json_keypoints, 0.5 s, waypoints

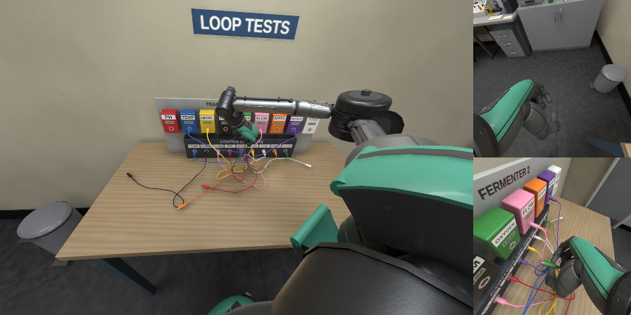R 490 -452 182, 37 -9 -92, -58 -80 -15, 1, tips 17 34 106, 19 56 108, 7 45 62, -10 43 55, -22 42 51. L 423 416 176, 37 -26 -89, -25 -95 17, 10, tips 18 -29 106, 18 -65 108, 6 -44 74, -10 -41 66, -22 -39 60. Base. Head -41 37. Camera 99 -57 558, 56 -52 -64, -65 -76 5
{"right": {"points": [445.1, -441.0, 292.8, 495.8, -443.7, 183.6, 483.4, -460.7, 180.3], "thumb": [17.0, 34.2, 106.5], "index": [18.6, 55.7, 107.9], "middle": [6.6, 45.4, 62.4], "ring": [-10.0, 43.4, 55.5], "little": [-22.2, 42.1, 50.9]}, "left": {"points": [378.5, 447.1, 282.8, 419.1, 401.6, 178.3, 426.6, 429.9, 173.1], "thumb": [17.7, -29.4, 106.0], "index": [17.7, -64.7, 107.8], "middle": [6.4, -43.6, 74.2], "ring": [-9.8, -40.6, 66.0], "little": [-21.6, -38.8, 59.8]}, "base": [0.0, 0.0, 0.000], "head": [-0.708, 0.644]}

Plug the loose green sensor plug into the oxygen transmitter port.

{"right": {"points": [455.4, -457.3, 289.3, 508.5, -467.0, 181.7, 495.8, -482.7, 178.8], "thumb": [18.0, 42.7, 102.3], "index": [19.8, 47.6, 103.5], "middle": [6.6, 45.0, 62.6], "ring": [-10.2, 43.5, 55.2], "little": [-21.5, 42.1, 50.4]}, "left": {"points": [378.6, 447.2, 282.9, 419.2, 401.5, 178.5, 426.8, 430.2, 173.2], "thumb": [17.7, -29.9, 106.8], "index": [17.7, -65.1, 107.9], "middle": [6.4, -43.1, 74.4], "ring": [-9.8, -40.7, 65.4], "little": [-21.4, -38.7, 59.8]}}
